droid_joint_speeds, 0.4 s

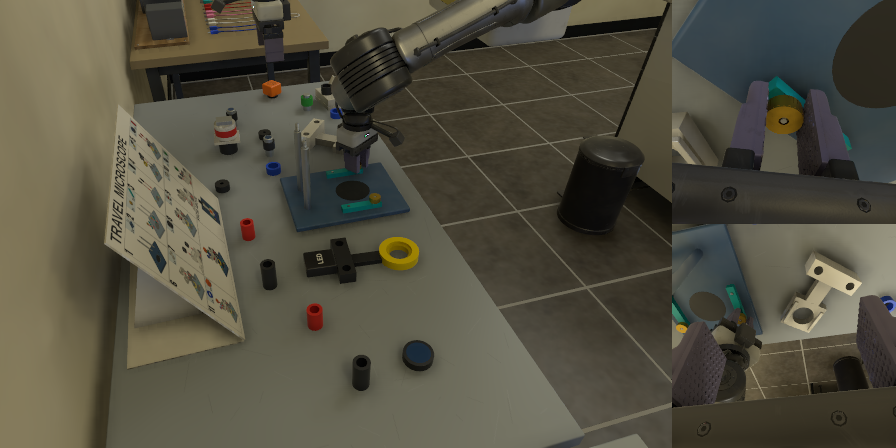R joints 80 29 -80 106 83 -97 76, 489 -83 296, 0 0 -100, 0 -100 0, 94. L joints 77 16 -126 114 59 -61 -125, 324 47 43, 0 0 -100, 82 57 0, 24. Torso joints 389. Base. Camera 645 1016 694, -21 -74 -64, -96 27 -1

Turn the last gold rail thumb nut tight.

[0.00, 0.00, 0.00, 0.00, 0.00, 0.00, 0.00, 0.00, 0.00, 0.00, 0.00, 0.00, 0.00, 0.00, 0.00, 0.53, 0.000, 0.000, 0.000, 0.000]
